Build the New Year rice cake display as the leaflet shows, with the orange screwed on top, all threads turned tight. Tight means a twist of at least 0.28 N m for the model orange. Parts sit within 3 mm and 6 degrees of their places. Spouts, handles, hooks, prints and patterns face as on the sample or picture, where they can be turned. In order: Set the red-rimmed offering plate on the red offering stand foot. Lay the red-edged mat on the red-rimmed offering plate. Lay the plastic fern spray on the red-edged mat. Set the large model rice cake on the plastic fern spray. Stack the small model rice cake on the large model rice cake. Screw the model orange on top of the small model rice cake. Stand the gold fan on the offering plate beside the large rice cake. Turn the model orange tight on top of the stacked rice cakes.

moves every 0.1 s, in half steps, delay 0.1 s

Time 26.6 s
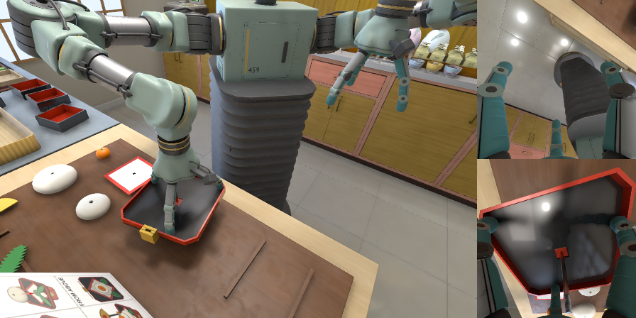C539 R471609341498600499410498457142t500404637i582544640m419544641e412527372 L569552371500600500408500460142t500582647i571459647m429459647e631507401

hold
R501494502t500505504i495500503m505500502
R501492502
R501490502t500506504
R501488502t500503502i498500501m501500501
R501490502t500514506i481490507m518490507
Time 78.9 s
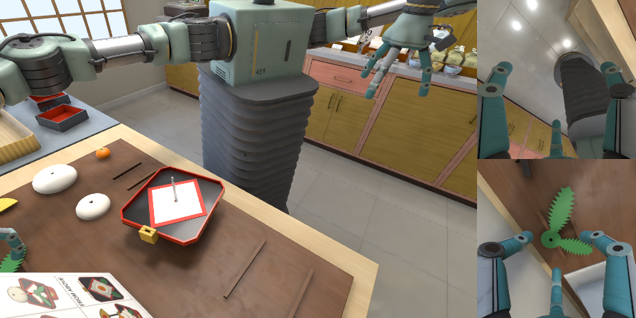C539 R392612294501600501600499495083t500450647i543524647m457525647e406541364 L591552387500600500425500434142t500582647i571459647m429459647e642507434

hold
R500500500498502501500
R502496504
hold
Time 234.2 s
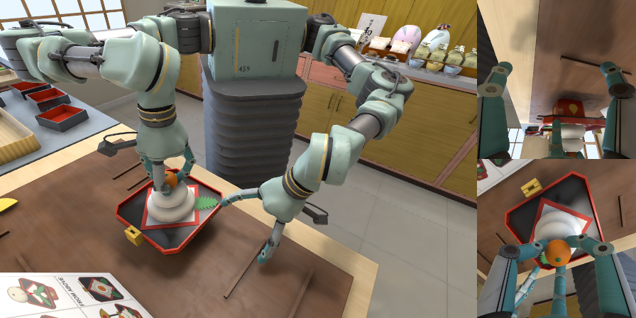C539 R467591336499600499502501600032t500478645i526509645m486517644e405538368 L515614330461591514515521403142t500582647i571459647m429459647e584553375

hold
hold
R497518503503510497500 Lm505500502
R497518503501520497500
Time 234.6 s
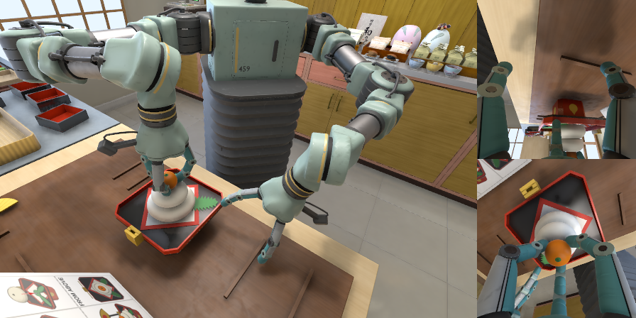C539 R467591336499600499504501600032t500478645i526509645m486517644e405538368 L515614330461591514515521403142t500582647i571459647m429459647e584553375

R497520503501532497500
R497520503501540497500
R497518503501546497500
R497518503501548497500 Lm505500501
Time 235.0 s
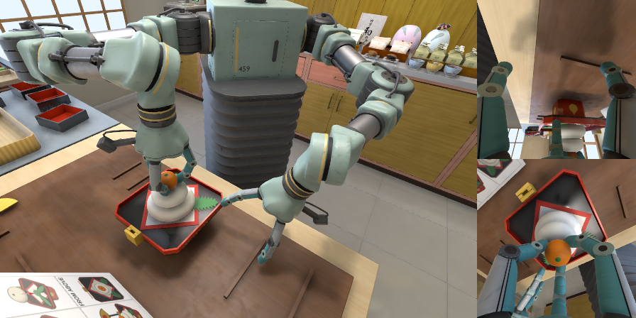C539 R467591336499600499517501599032t500478645i526509644m486517644e405539368 L515614330461591514515521403142t500582647i571459647m429459647e584553375

R497520503501548497500
R498520505501548497500
R500520504501548497500
R500520504501546497500
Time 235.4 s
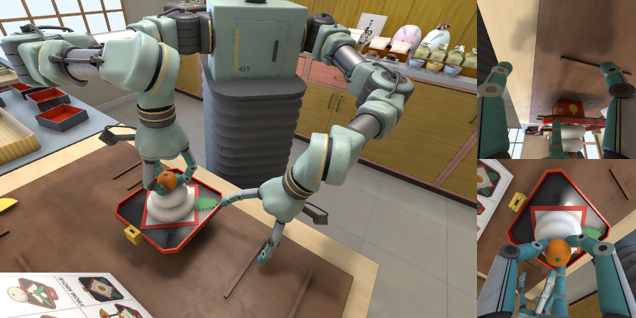C539 R467591336499600499541501591032t500477645i526509644m487517644e405540368 L515614330461591514515521403142t500582647i571459647m429459646e584553375

R500520504501538497500
R500520504501530497500
R500520504501522497500
R500520504501518497500
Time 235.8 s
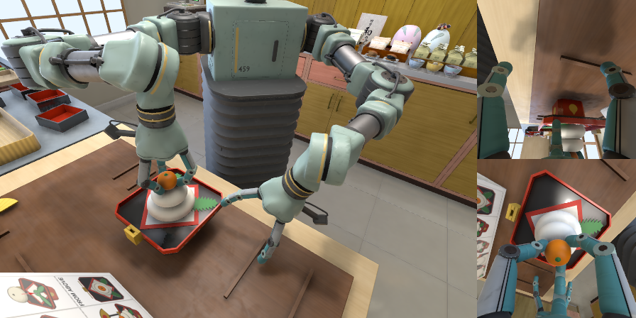C539 R467591336499600500559501580032t500477645i526509644m487517644e406541368 L514614330461591514515521403142t500582647i571459647m429459646e584553375

R500520504501516497500
R500520504501518497500
R500520504499522498500 Lm505500502
R501520506499524498500
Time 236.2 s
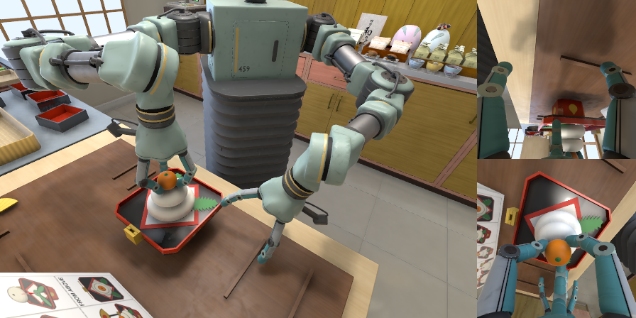C539 R467591336499600500566501575032t500478645i526509644m487517644e406542368 L514614330461591514515521403142t500582647i571459647m429459646e584553375

R501520506499520498500
hold
hold
hold
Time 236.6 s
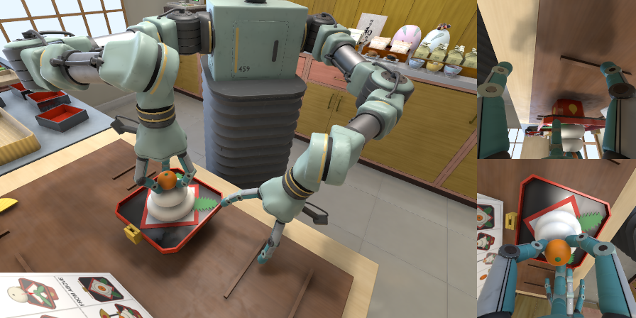C539 R467591336499600500574501568032t500477645i526509644m487517644e406543368 L514614330461591514515521403142t500582647i571459647m429459647e584553375

hold
R500520504501512497500
R500520504501522497500
R500520504501534497500
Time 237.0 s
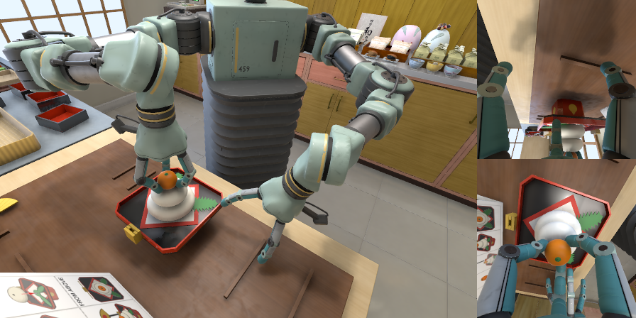C539 R467591336499600500575501566032t500477645i526509644m487517644e406543368 L514614330461591514515521403142t500582647i571459647m429459647e584553375

R502520504499540498500
R502520504499544498500
R502520504499546498500
R502520504499546498500 Lm504499501
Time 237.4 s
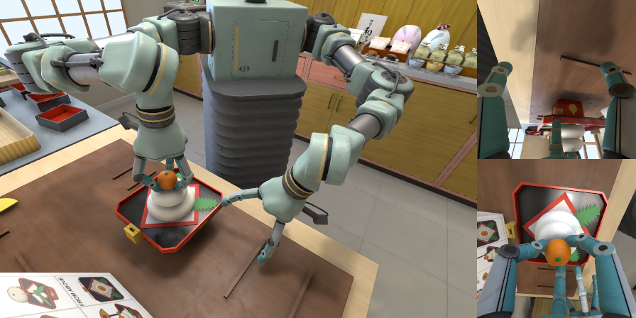C539 R467591336499600500587501549032t500477645i526509644m487517644e406544368 L514613330461591514514521403142t500582647i571459647m429459647e584553375

R502520504499548498500
R502520504499548498500
R503520505499548498500
R503518505499548498500
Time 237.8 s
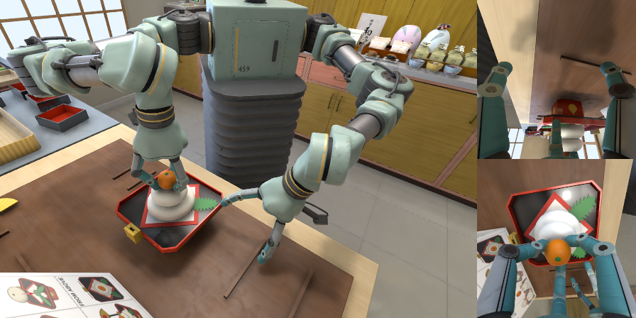C539 R467591336499600500597501525032t500477645i527508644m487517644e406545368 L515613330461591514515521403142t500582647i571459647m430459647e584553375

R503520505498546496500
R503520503498542496500 Lm503500501
R503520503499536498500
R503520503499526498500
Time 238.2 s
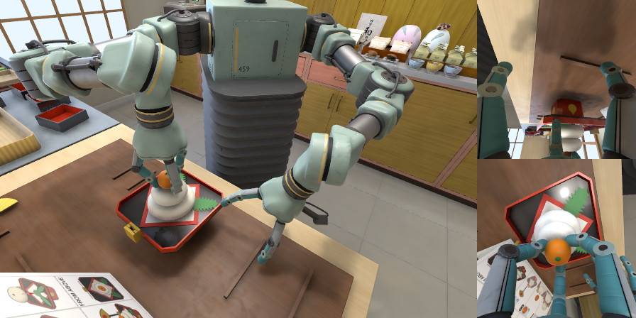C539 R466591336499600501600501502032t500477645i527508644m487516644e406547368 L515613330461591514515521403142t500582647i571459647m430459647e584553375

hold
hold
hold
R501498502500500500500 L501498502500500500500m502499501
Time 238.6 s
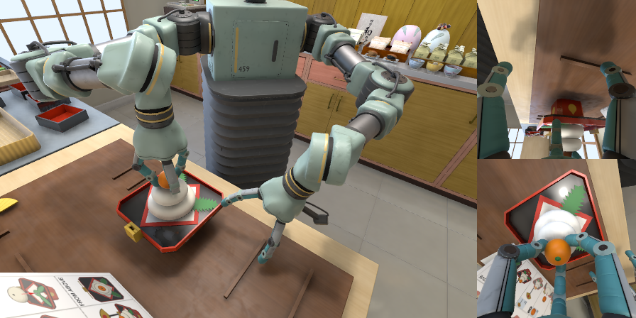C539 R466591336499600501600501494032t500477645i527508644m487516644e406547367 L515613330461591514515521403142t500582647i571459647m430459647e584553375

hold
hold
hold
hold
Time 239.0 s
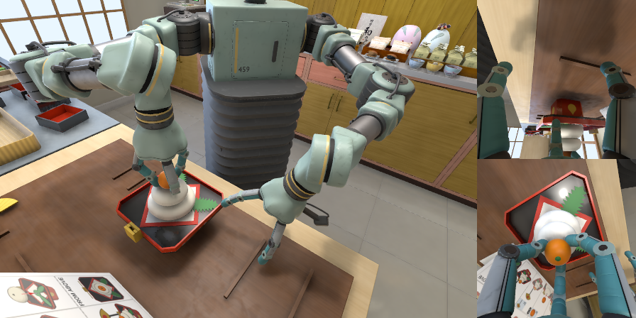C539 R466591336499600502600501494032t500477645i527508645m487516644e407547367 L515614330460591514515522403142t500582647i571459647m430459647e584554375

R503510503496510500500 Lm501500500
R503518503495520498500
R503520503495532498500
R503522501497538497500
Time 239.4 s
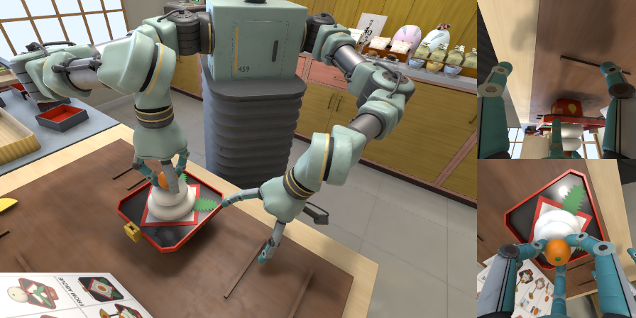C539 R466591336500600500599500489032t500477645i527508644m487516644e406547368 L515613330460591514515521403142t500582647i571459647m431460648e584553375

R502498499500496500500 L501498502500500500500m499498499
hold
Lm499497499
hold
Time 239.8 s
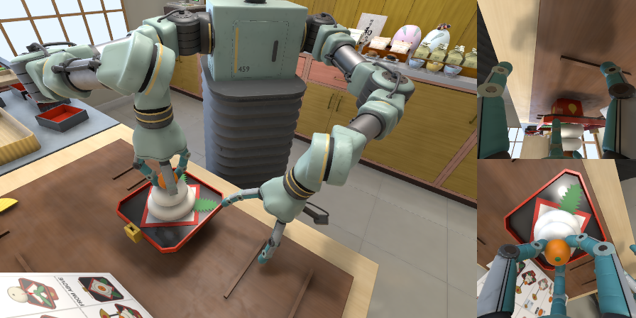C539 R466591336500600501599501487032t500477645i526509645m486516644e406548368 L515613330460591514515522403142t500582647i571459647m430459647e584553375

Lm498499499
R503500505498502501500
R503510505498508501500t500532482i459482473m530476474
R503520507497518499500t500526486i465485480m524479481 Lm499501500
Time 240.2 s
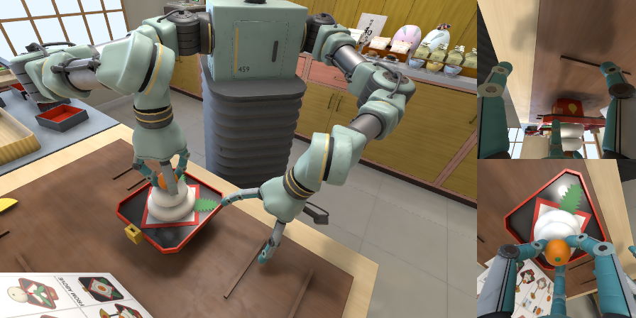C539 R466591336500600500599500487032t500477645i526509645m486516644e406548368 L515613330460591514515521403142t500582647i571459647m429458646e585553375

R503522507497530499500t500529484i462483477m527477478 Lm500501500
R503522507498538501500t500532482i458483473m529475474
R503522507500536500500t500533480i457482471m531474471
R503522507500528500500
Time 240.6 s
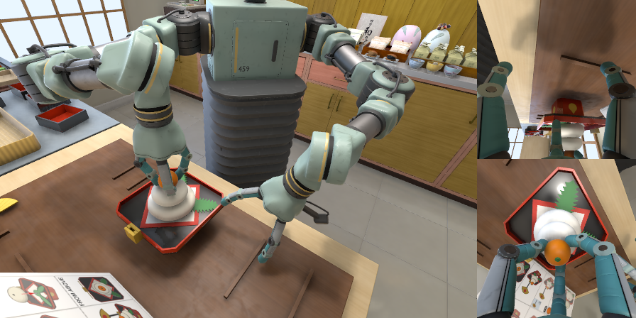C539 R466591336500600499596500473032t500477645i526508644m486516644e406549368 L515613330461591514515521403142t500582647i571459647m429459646e585553375

R503522507500522500500
R503498501500494500500
hold
R502498499 Lm500500501
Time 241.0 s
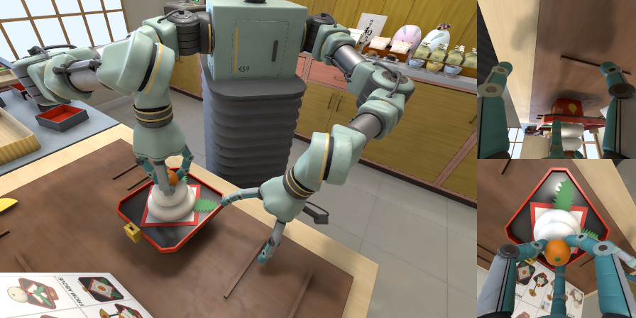C539 R466591336500600500594500467032t500477645i526508645m486516644e406549368 L515613330460591514515521403142t500582647i571459647m429459646e584553375

hold
R501498502498500501500 Lm501501501
R503502503498504501500
R504514505498512501500
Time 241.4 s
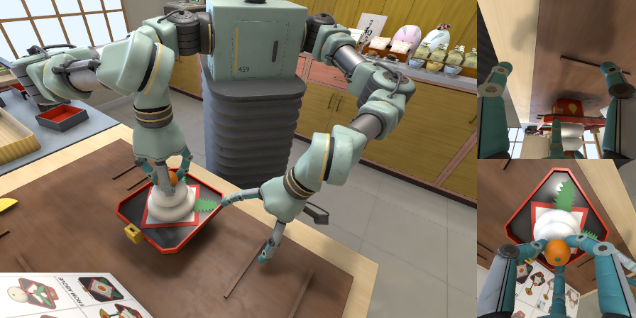C539 R466591336500600500595500470032t500477645i526509645m486516644e406549368 L515613330460591514515521403142t500582647i571459647m429459647e585553375

R504520505498520501500t500531483i461483475m529477475
R504522505500530500500t500534480i458481471m532475471
R504522505500534500500i457482471m531474471
R504522505500530500500 Lm500499499
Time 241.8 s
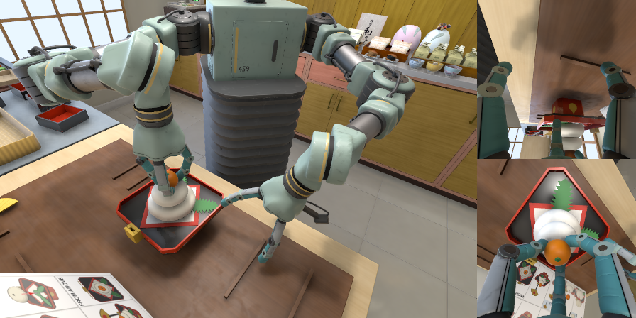C539 R466591336500600499592500460032t500477645i527508644m486516644e406549368 L515613330460591514515521403142t500582647i571459647m429460647e585553375

R504522505500524500500
R504522505500518500500
R502498499500496500500 Lm500498499
hold
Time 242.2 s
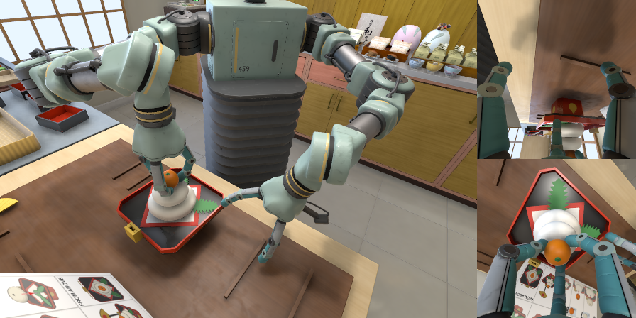C539 R466591336500600500586500449032t500477645i527508645m487516644e407550368 L515613330460591514515521403142t500582647i571459647m429460647e584553375

hold
Lm500498500
R501498502 L502496504
R502502504498504501500
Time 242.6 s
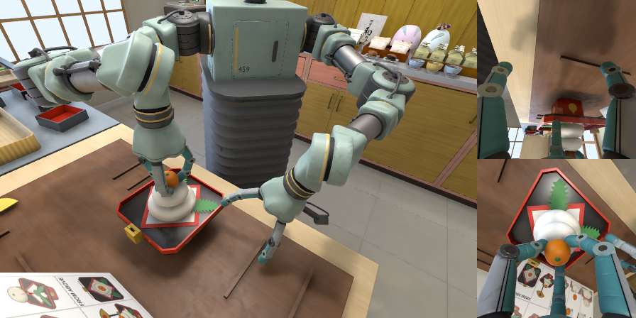C539 R466591336500600500589500453032t500477645i526508645m486516644e407550368 L515613330460591514515521403142t500582647i571459647m429459646e585553375

R502512504498510501500
R503520505497520499500
R503520505497528499500 Lm499499501
R503520505500532500500
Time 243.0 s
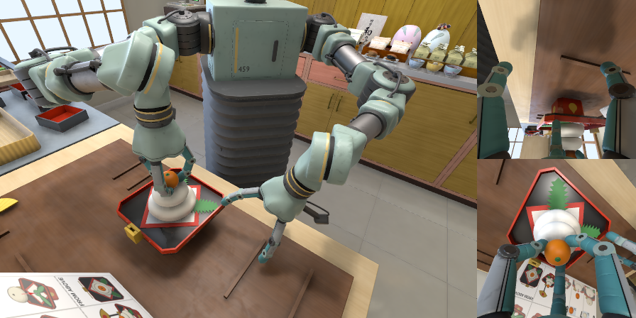C539 R466591336500600499586499449032t500477645i526508645m486516644e407550368 L515613330460591514515521403142t500582647i571459647m429458646e585553375

R503520505500528500500 Lm500500501
R502498499500494500500 Lm502501501
hold
Lm503502500
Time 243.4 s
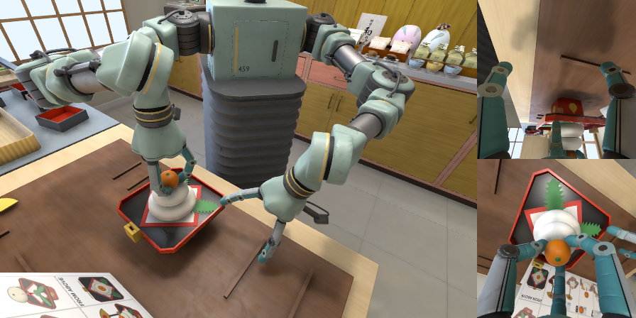C539 R466591336500600500582500442032t500477645i526509645m486516644e407551368 L515613330460591514515521403142t500582647i571459647m427457646e584553375

hold
hold
Lm503503501
R502502504498502501500t500530483i461482475m529477476
R503512505498510501500t500525488i467486483m523480483 Lm503502502
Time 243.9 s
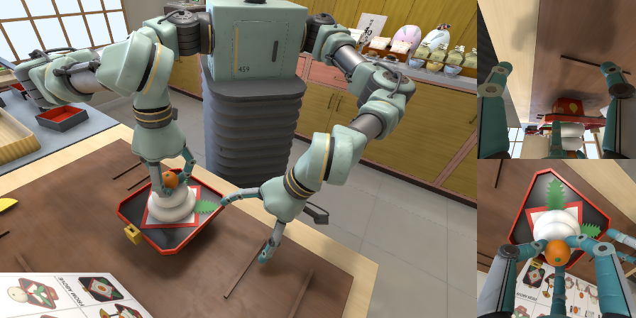C539 R466591336500600500584500445032t500477645i525509645m486516644e407551368 L515613330460591514515521403142t500582647i571459647m428458646e585553375

R502520508498518501500i467485482
R502520508500528500500t500528485i463484478m527478478
R503522507500536500500t500531482i459483473m530475474
R503522507500540500500t500533481i457481471m532473471 Lm503501501
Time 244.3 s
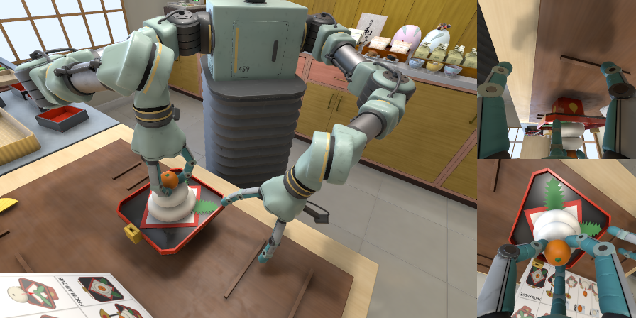C539 R466591336500600499580499440032t500477645i526509645m486517645e406551368 L515613330460591514515521403142t500582647i571459647m429460647e585553375

R503522507500540500500t500533480
R503522507500532500500
R504522505501526502500 Lm503500501
R504520505501520502500
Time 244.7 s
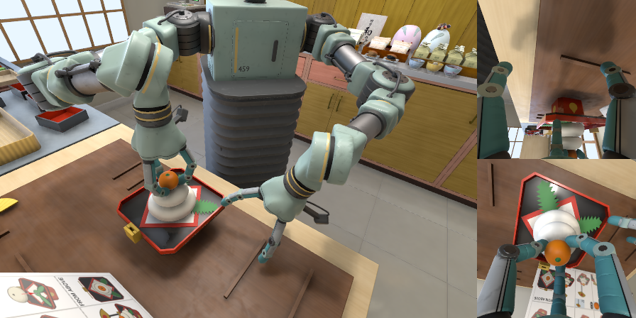C539 R466591336501600499566499425032t500477645i526509645m486517644e407553368 L515613330460591514515521403142t500582647i571459647m429460647e585553375

R504520505501518502500
R504520505500516500500 Lm503499501
R503520503498516501500
R503520503499514503500
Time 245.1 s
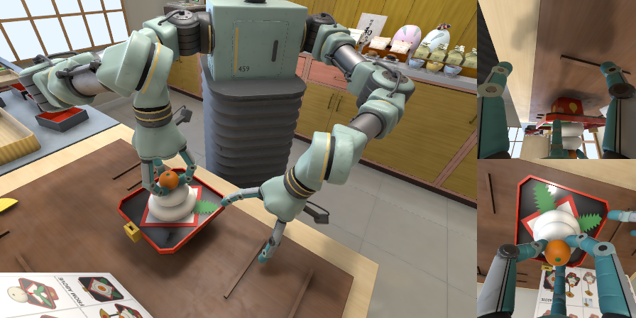C539 R466591336501600499559499419032t500477645i526509645m486517644e407553368 L515613330460591514515521403142t500582647i571459647m429460647e585553375

R503520503499512503500
R503520503501512502500
R503520501501512502500 Lm503500501
R503520501499512503500
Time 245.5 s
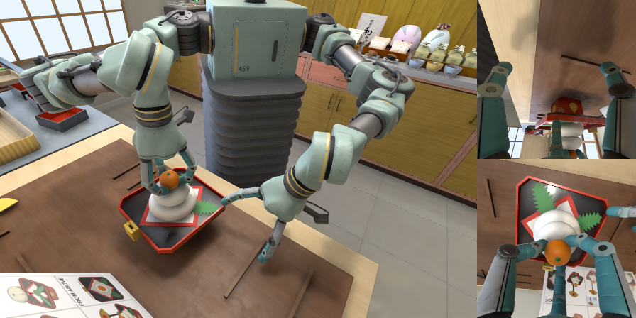C539 R466591337501600499554499416032t500477645i526508645m487517644e407554368 L515613330460591514515521403142t500582647i571459647m429459647e584553375

R503520501499512503500
hold
hold
hold
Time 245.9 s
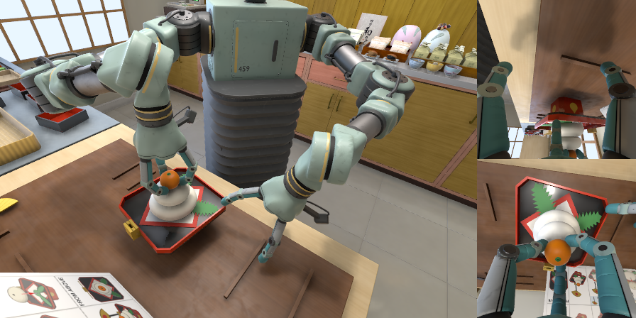C539 R466591337501600500550499414032t500477645i527508645m487517644e407554368 L515613330460591514515521403142t500582647i571459647m429459647e584553375

hold
R503508501t500530483i460482474m530478475
R501496502t500515494i480491492m514488491
R501492502t500499500i500500501m500500501 L501498502
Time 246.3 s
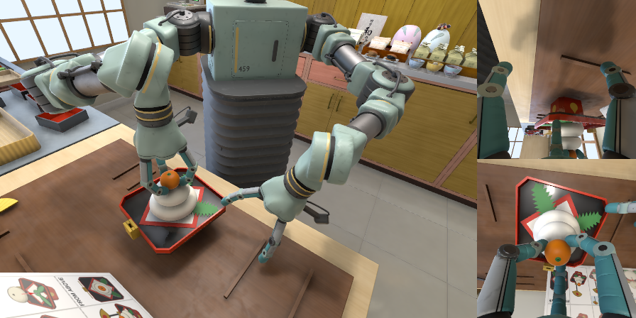C539 R467591337501600500550499413032t500477645i527508645m487517644e407554368 L515613330460591514515521403142t500582647i571459647m429459647e584553375

R501490502t500498500i501501500m499501500
R502488504t500498500i502501500m498501500
R502486504498496501500t500498499i502502499m497502499
R502486504498472501500t500494499i504506500m489503500
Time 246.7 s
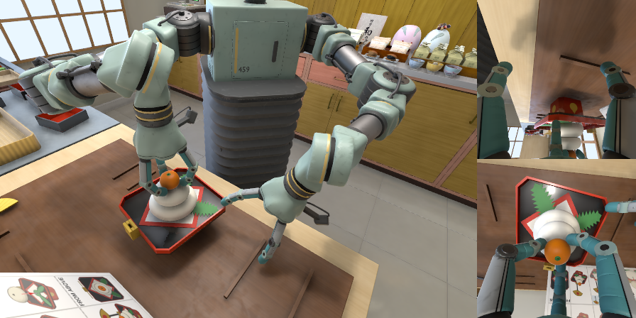C539 R466591336500600500549500413038t500473646i529509646m485518645e407553367 L515613330460591514515522404142t500582647i571459647m429458646e585553375

R502490504500442500500t500492500i503508501m487501501 Lm503502502
R503494503501408502500t500494501i501506501m489499502
R502498504501384502500i498503501
R501496502499370503500
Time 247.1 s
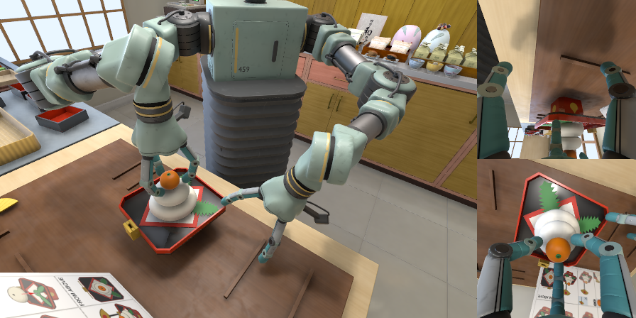C539 R466589337500600499569500428053t500466646i532516646m473519646e407551367 L515613330460591514515521403142t500582647i571459647m429458647e585553375

R501498502500364500500m499499500 Lm503502501
R501496502501362502500m499499500
R502498504501364502500 Lm503503501
R501496502501376502500
